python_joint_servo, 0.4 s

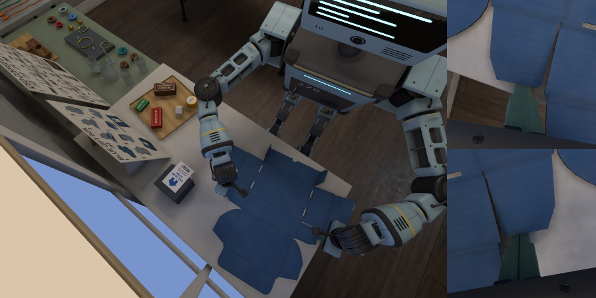R joints 108 26 -89 72 83 -82 -45, 602 -160 13, -2 4 -100, 100 2 -2, 0. L joints 103 39 -81 79 80 -83 -51, 596 260 13, 1 -6 -100, -100 -1 -1, 0. Torso joints 374. Base. Camera 789 -59 915, -34 -21 -92, -50 87 -1
right.servo_j([1.880, 0.451, -1.547, 1.263, 1.454, -1.440, -0.778])
right.gripper.move(0.000)
left.servo_j([1.795, 0.687, -1.416, 1.373, 1.395, -1.450, -0.887])
left.gripper.move(0.000)
torso.move(0.374)
base.move(0.000, 0.000, 0.000)

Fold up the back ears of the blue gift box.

right.servo_j([1.819, 0.554, -1.439, 1.299, 1.618, -1.308, -0.905])
right.gripper.move(0.005)
left.servo_j([1.720, 0.760, -1.287, 1.355, 1.589, -1.350, -1.038])
